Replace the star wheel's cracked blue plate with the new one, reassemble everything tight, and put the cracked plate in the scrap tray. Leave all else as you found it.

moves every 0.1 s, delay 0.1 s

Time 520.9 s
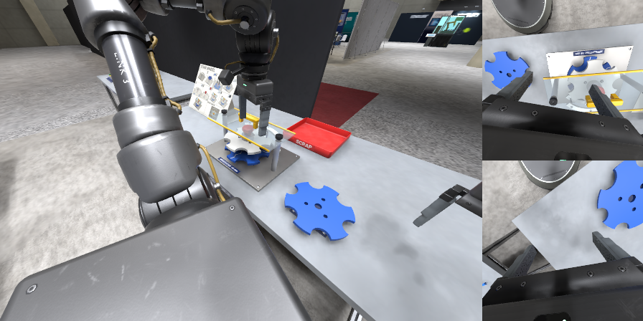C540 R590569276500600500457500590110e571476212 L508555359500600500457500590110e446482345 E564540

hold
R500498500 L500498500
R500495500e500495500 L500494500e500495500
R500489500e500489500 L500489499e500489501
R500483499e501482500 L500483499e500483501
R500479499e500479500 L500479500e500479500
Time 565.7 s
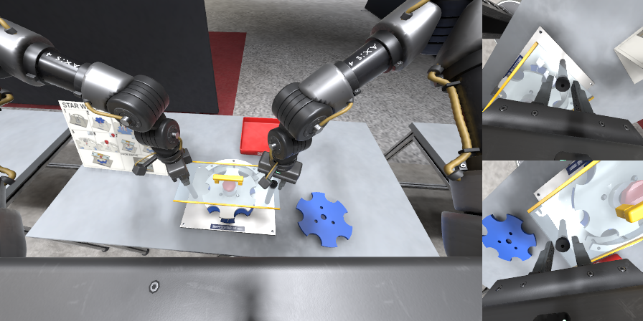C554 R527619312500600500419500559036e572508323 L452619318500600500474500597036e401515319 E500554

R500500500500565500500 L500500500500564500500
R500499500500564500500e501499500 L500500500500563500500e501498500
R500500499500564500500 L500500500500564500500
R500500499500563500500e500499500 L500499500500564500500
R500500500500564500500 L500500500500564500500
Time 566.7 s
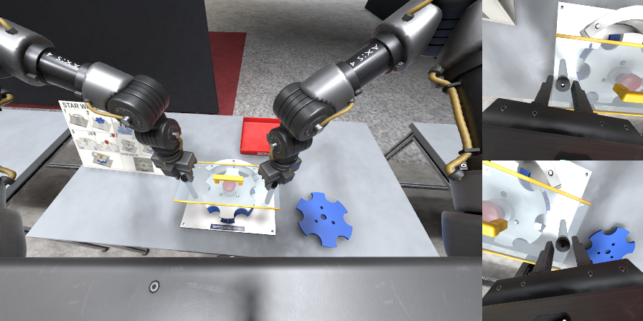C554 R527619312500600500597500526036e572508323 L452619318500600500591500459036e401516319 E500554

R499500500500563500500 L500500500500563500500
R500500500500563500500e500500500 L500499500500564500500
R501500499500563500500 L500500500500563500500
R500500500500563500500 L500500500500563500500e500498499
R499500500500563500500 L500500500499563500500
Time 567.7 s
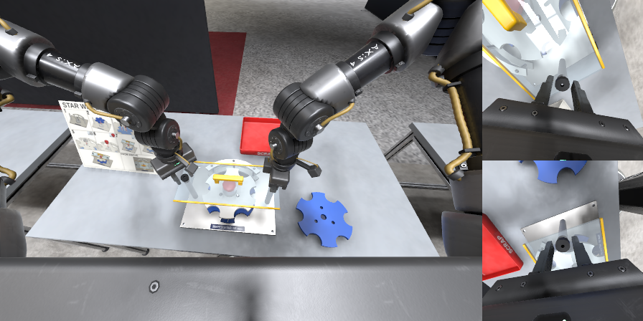C554 R527619312500600500460500409036e573509324 L452619318500600500411500455036e401516320 E500554

R500500500500539500500 L501500499500539500500
hold
L500499500
hold
hold
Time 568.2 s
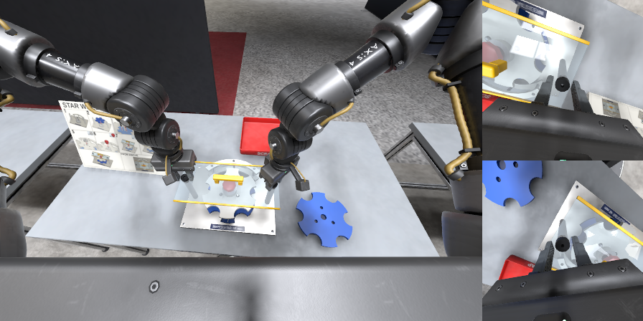C554 R527619312500600500423500436036e572508323 L452619318500600500400500498036e401516320 E500554

R500500499500500500464 L500500500500500500464
hold
hold
hold
R500500500
hold
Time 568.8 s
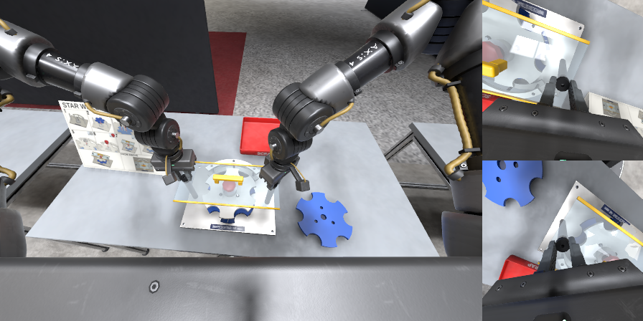C554 R527619312500600500423500436024e572508323 L452619318500600500400500499025e401516319 E500554

R500499500500487500500 L500500500500487500500
R500499500500464500500 L500500500500464500500e502498500
R500499500500446500500 L500500500500446500500
R500499500500440500500 L500500500500440500500
R500499500500438500500e500500500 L500500500500438500500e500499499
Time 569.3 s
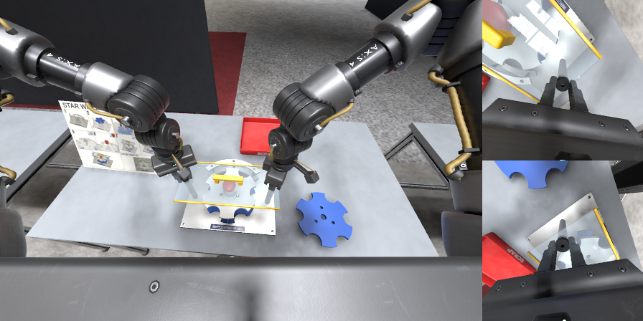C554 R527619312500600500477500403024e572509324 L452619318500600500421500439024e401516320 E500554

R500499500500438500500 L500500500500438500500
R500499500500438500500e499498499 L500500500500439500500
R500499500500438500500 L500500500500439500500
R500499500500438500500 L500500500500439500500e501499500
R500499500500439500500 L500500500500439500500
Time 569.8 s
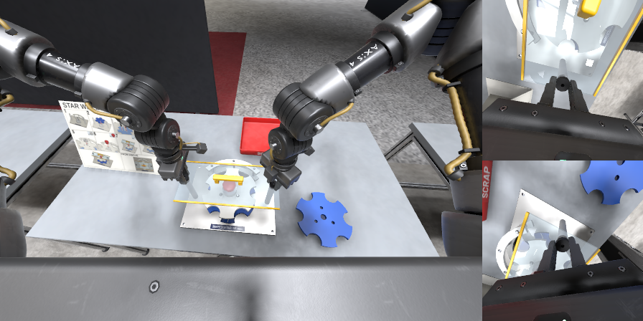C554 R527619312500600500576500435024e572509324 L452619318500600500516500401024e401516319 E500554

R500499500500438500500e498498499 L500500500500438500500
R500499500500438500500 L500500500500438500500
R500499500500438500500 L500500500500439500500e501499500
R500499500500438500500 L500501500500439500500
R500499500500438500500e499498499 L500501500500439500500e501499499
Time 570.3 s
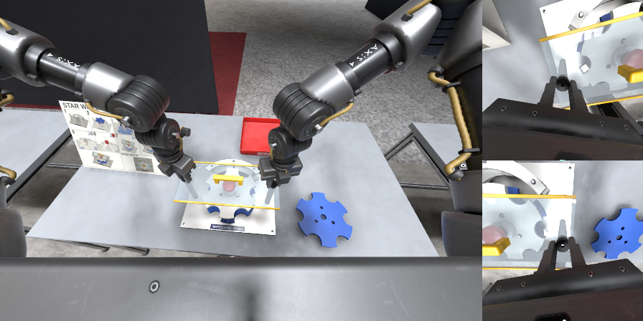C554 R527619312500600500593500538024e572509324 L452619318500600500595500469024e401516320 E500554

R500499500500439500500 L500501500500439500500
R500499500500439500500e499497499 L500501500500439500500
R500499500500439500500 L500501500500438500500
R500499500500438500500 L500500500500438500500e501499500
R500499499500438500500 L500500500500438500500
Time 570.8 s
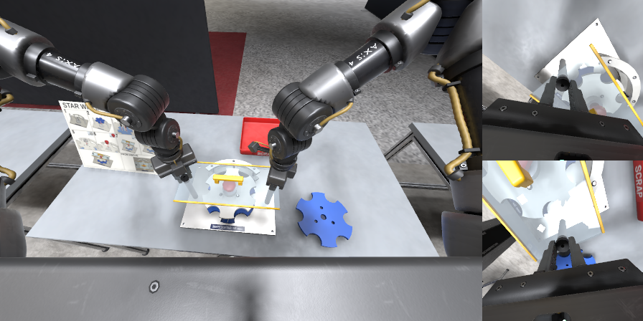C554 R527619312500600500509500600024e572508323 L452619318500600500571500570024e401516319 E500554

R500499499500439500500e500498499 L500500500500439500500
R500499500500438500500 L500499500500439500500
R500499500500438500500e501497499 L500499500500439500500e502497499
R500499500500438500500 L500499500500439500500
R501499500500438500500e500498499 L500499500500438500500
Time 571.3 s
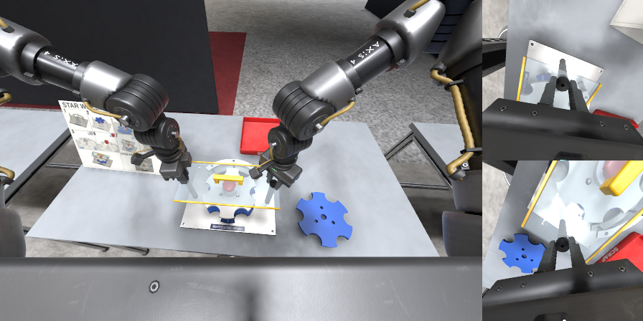C554 R527618312500600500416500554024e572507323 L452618318500600500472500596024e401515319 E500554

R500499500500438500500 L500499500500438500500
R500499500500451500500 L500499500500451500500
R500499500500475500500 L500499499500475500500
hold
R500500500500499500500
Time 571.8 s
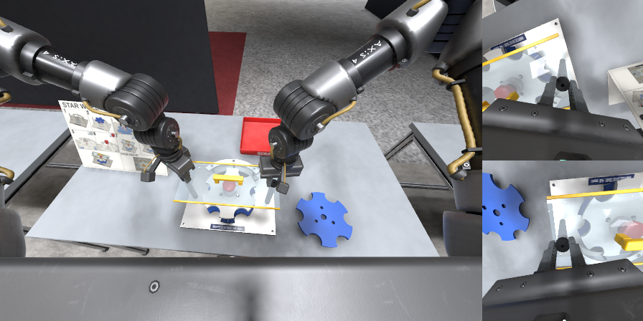C554 R527617312500600500400500492024e573507323 L452618318500600500419500559024e401515319 E500554

L500500500500500500500
hold
R500499500 L500499500
R500494499 L500494500
R501488499e502488494 L500488500e500487495
R502484501500503500500e504484492 L498484500500503500500
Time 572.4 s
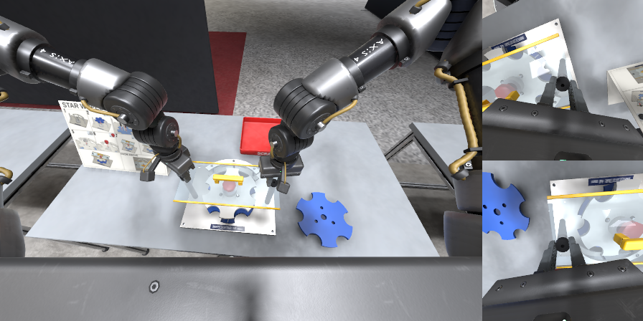C554 R527615312500600500400500491024e573505322 L452616318500600500419500559024e401513318 E500554

R503484502499507500500 L494484499500509500500
R508489507499518500500 L486491501500522500500
R513497512500530500500 L478499502499534500500
R519502518500542500500 L472505503500545501500
R522504520500548500500e524505498 L468508503500550501500e472508487
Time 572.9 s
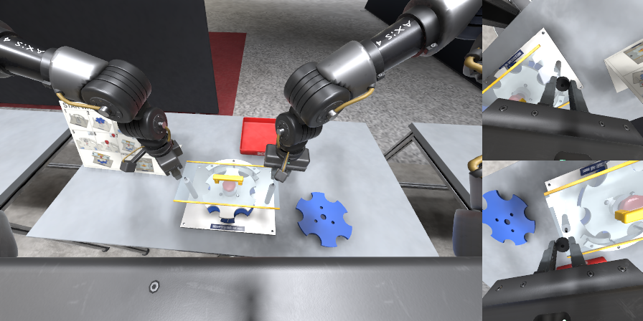C554 R532612317500600500405500531024e581503320 L444613319500600500452500588024e392512313 E500554

R524505520500551500500e523505497 L467513503500554500500e470512487
R524507519500551499500 L467518503500554500500e466526488
R524509519500551499500e528521502 L466528502500554500500e467536490
R523512520500551500500e530526503 L468537502500551500500e471539491
R524517521501551500500 L473546503501544500500e475546493
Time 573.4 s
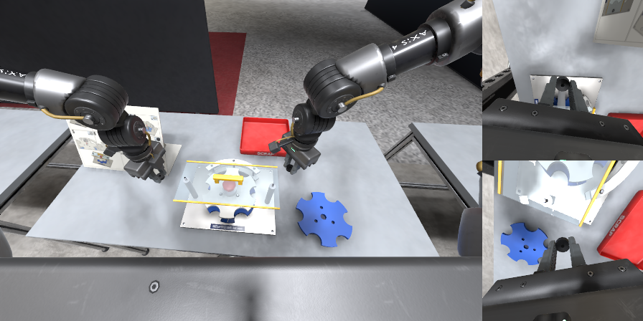C554 R545615327500600499466501594024e595510320 L427624320500600499543501590024e376525307 E500554

R524522521501551500500 L480551502501535500500
R524529520500551500500e523537504 L485555500501524501500
R523535519500549500500e523543504 L491553500501515500500e496543501
R521544517500543499500 L496547501501508500500e496542499
R517550514501535499500 L499538501500504500500
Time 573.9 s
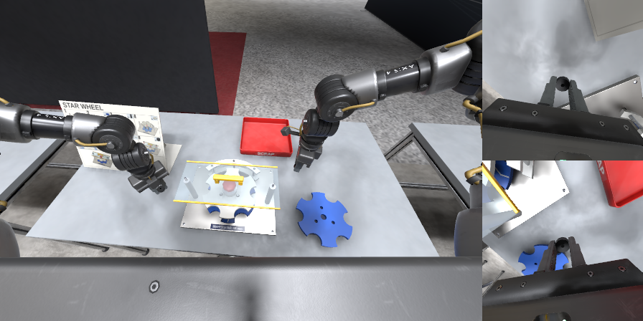C554 R556631337500600499549501587024e604528321 L420650320500600500574500567024e371548307 E500554

R510550509501524500500e506548505 L499526500
R507549505501516500500e505549503 L500518499
R504541502501508500500 L501509500
R501533500 L501505500
R499522500
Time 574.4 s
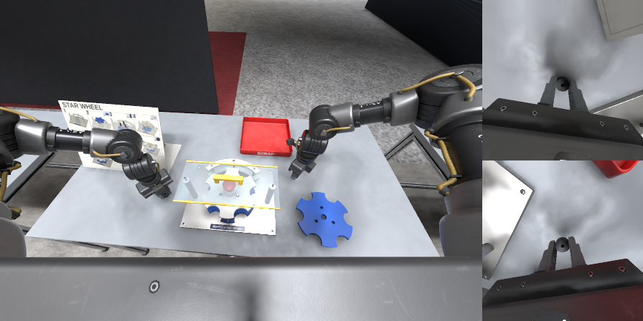C554 R559654340500600500570500571024e605548323 L420659321499600500575501566024e372554307 E500554

R499516500500500500500 L500501499
R499509500
R500505500
hold
hold
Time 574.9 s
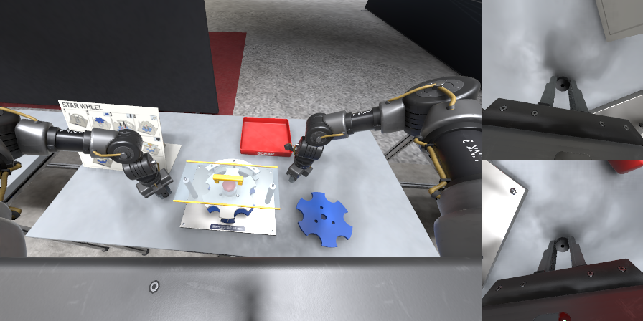C554 R559659340500600500570500571024e605551324 L420659321500600500575500566024e372554307 E500554

hold
R499500500500500500521
hold
R500500500
hold
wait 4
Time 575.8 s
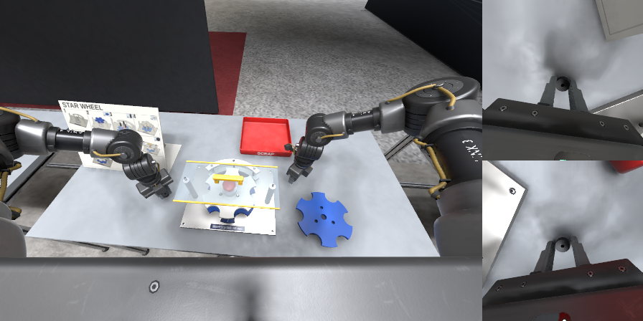C554 R559659340500600500570500571045e605551324 L420659321500600500575500566024e372554307 E500554

R500496500
R500491500
R499480500
R499469500
R497458499500503500500
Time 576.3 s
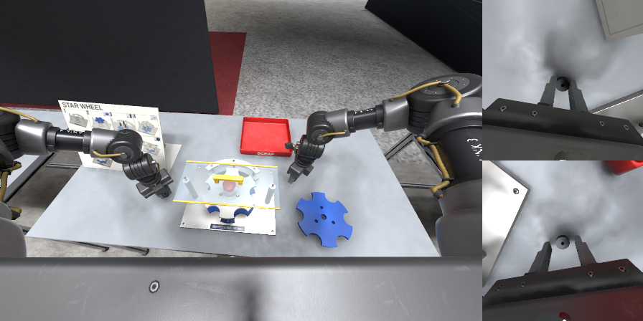C554 R559653340500600500570500571045e606546323 L420659321500600500575500566024e372554307 E500554

R495450498500506500500e504463496
R490446496500510500500e500461496
R484445495500515500500e495462497
R478448492499522500500e490465498
R472451491499528500500
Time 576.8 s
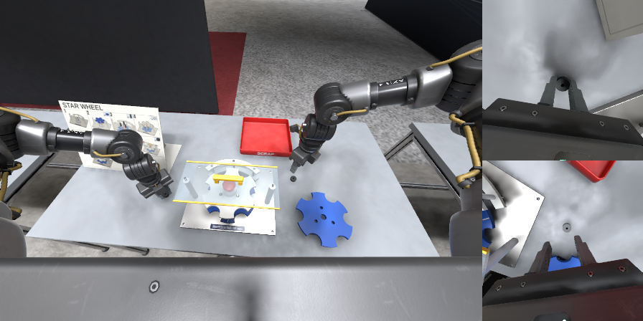C554 R554628338500600501582500558045e605528321 L420659321500600500575500566024e372554307 E500554

R466456488499534500500
R460462486499539500500
R455469484499545500500e463478506
R451474483499549500500e454472504
R449479482499551500500e451474503
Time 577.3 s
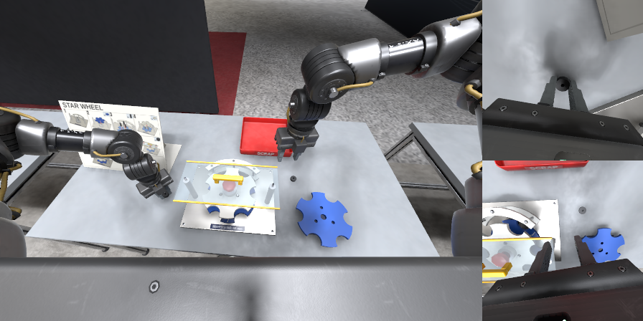C554 R535608331500600500600500494045e589514323 L420659321500600500575501566024e372554307 E500554

R448484482499552500500
R447489482500554500500
R447493482500554500500 L500501500500500500500
R447496481499553500500e449501502
R447499481499553500500e447494496
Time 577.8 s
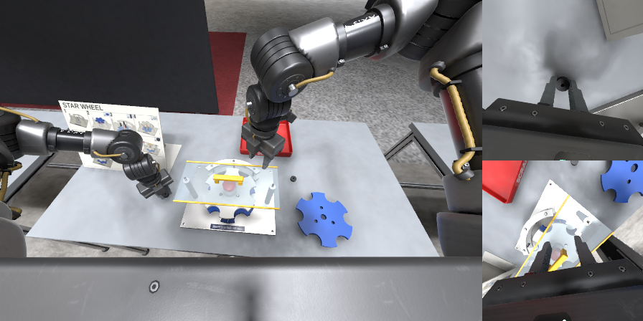C554 R508601322500600500555500416045e563511325 L420659320500600500575500566024e372554307 E500554

R454506484500547500500e452498495
R464515487500537500500e463510499
R477523492500524501500e475520503
R490527497500512501500
R498526500
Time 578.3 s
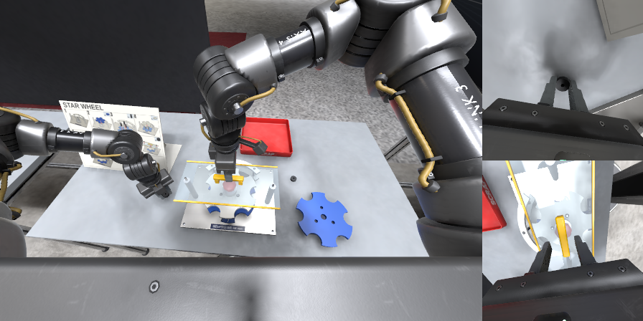C554 R490608315500600500493500400045e546516325 L420659321500600500575500566024e372554307 E500554

R500521500
R500513500
R500507500
R500503500
hold
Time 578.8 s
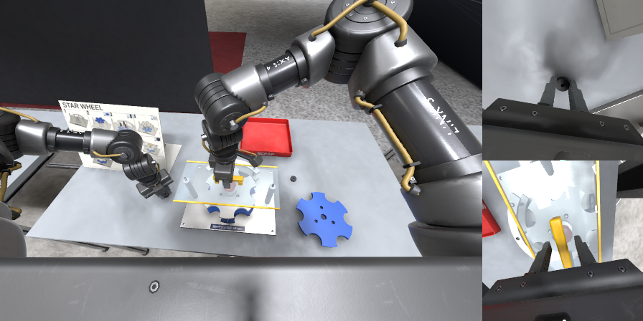C554 R490616315500600500492500400045e545521326 L420659321500600500575500566024e372554307 E500554

R501501500
hold
hold
hold
R500499500500500500460 L500501500500500500540
R500499500500500500460
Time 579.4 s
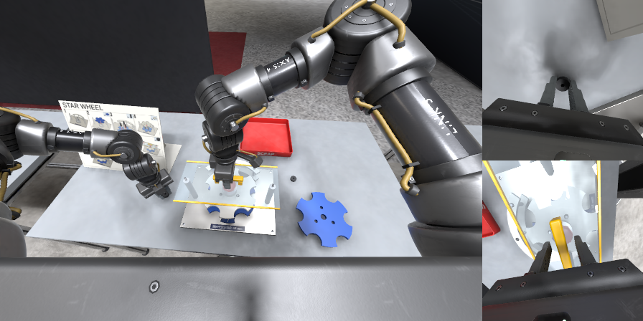C554 R490616315500600500492500400045e545521326 L420659321500600500575500566024e372554307 E500554

R500500500500500500460
R500500500500500500465
R500500500
hold
R500497500 L500496500
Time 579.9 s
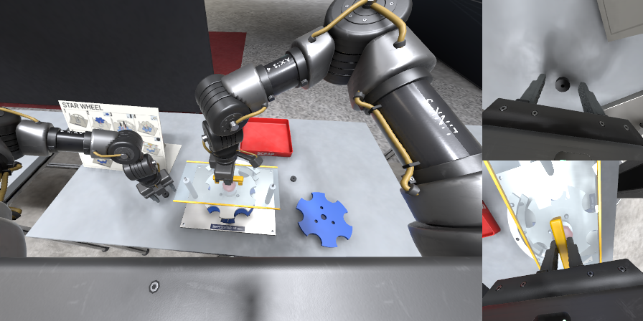C554 R490616315500600500492500400018e545521326 L420659320500600500575500566064e372554307 E500554

R500491500 L500491500
R500482501 L500482500
R500473500 L500472500
R506470501 L501461500500501500500
R515474503 L504451499500502500500
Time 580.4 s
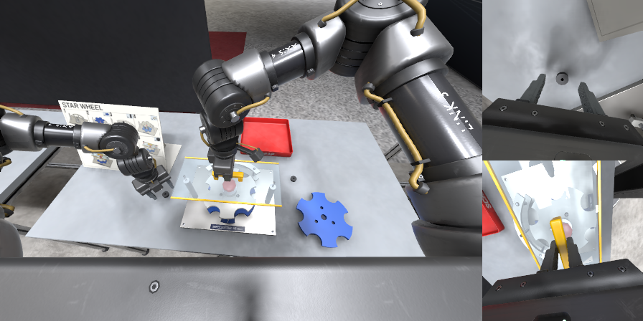C554 R491607315500600500492500400018e547515324 L420648321500600500576500565064e370547306 E500554

R529483508e530485499 L508446499500505500500
R543492513e541491501 L511446499500508500500
R552497516e549495501 L517448499499512501500
R555499516 L524450498499517501500
R555500515 L533456497499524500500e526462512
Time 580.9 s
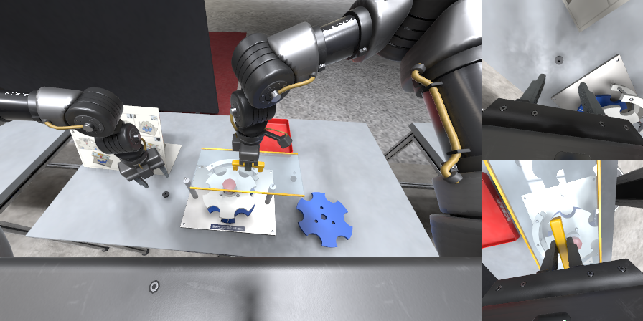C554 R511603322499600500492500400018e569511325 L427622320500600500586500552064e373529306 E500554

R555501515 L541463496500530500500e534466517
R555501515 L548474496500535500500e543475523
R555501516 L554486495499539500500e550484527
R554503516 L556495495499540500500
R554504516 L556499495500541500500
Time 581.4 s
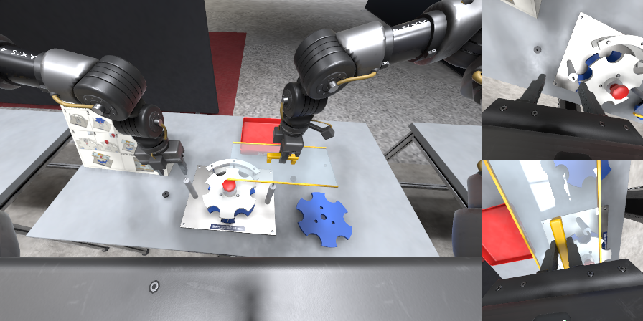C554 R539604330499600500493500400018e596513320 L451610318499600500600500492064e395517317 E500554

R553504516 L555502496500541499500
R553504515e541506481 L555504495500541499500
R553505515e538506480 L554506495500540499500
R554507516e535508480 L554509495500540500500
R553509516e532509481 L546514496500534500500
